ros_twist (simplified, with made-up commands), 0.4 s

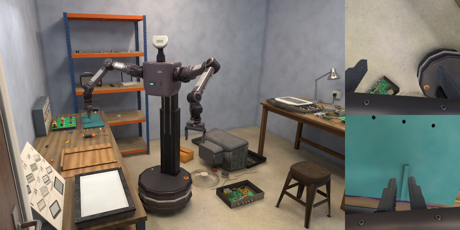R 214 -682 832, 0 0 -100, 48 88 0, 18. L 438 455 898, 0 0 -100, 0 -100 0, 110. Base. Camera 1851 973 1525, -86 -42 -29, -44 90 0

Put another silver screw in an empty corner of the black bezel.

right_twist: {linear: {x: 0.001, y: 0.000, z: 0.000}, angular: {x: 0.00, y: 0.00, z: 0.00}}
right_gripper: {position: 0.018}
left_twist: {linear: {x: 0.000, y: 0.000, z: 0.000}, angular: {x: 0.00, y: 0.00, z: 0.00}}
left_gripper: {position: 0.110}
cmd_vel: {linear: {x: -0.069, y: -0.051}, angular: {z: -0.247}}
